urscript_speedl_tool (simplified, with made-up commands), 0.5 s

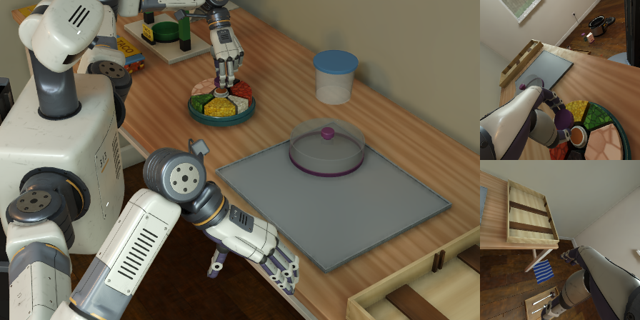R 11 822 825, 0 100 0, 100 0 -10, 96, tips 15 -12 123, 21 106 124, 4 106 125, -13 107 122, -28 104 102. L -56 1045 1790, 1 100 -1, -33 1 94, 35, tips 15 -20 125, 24 -71 126, 6 -70 126, -10 -43 56, -22 -41 51. Base. Camera 1156, 0 59 81, 100 1 0

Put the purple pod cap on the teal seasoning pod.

right: speedl(in_tool([0.000, 0.000, 0.000, 0.00, 0.00, 0.00]), a=5)
right: rq_move(0)
right: set_thumb([0.000, 0.000, 0.000])
right: set_index([0.000, 0.000, 0.000])
right: set_middle([0.000, 0.000, 0.000])
right: set_ring([0.000, 0.000, 0.000])
right: set_little([0.000, 0.000, 0.000])
left: speedl(in_tool([-0.006, 0.033, 0.000, 0.00, 0.00, 0.00]), a=5)
left: rq_move(200)
left: set_thumb([0.000, 0.000, 0.000])
left: set_index([0.000, 0.000, 0.000])
left: set_middle([0.000, 0.000, 0.000])
left: set_ring([0.000, 0.000, 0.000])
left: set_little([0.000, 0.000, 0.000])
set_base([0.000, 0.000, 0.000])
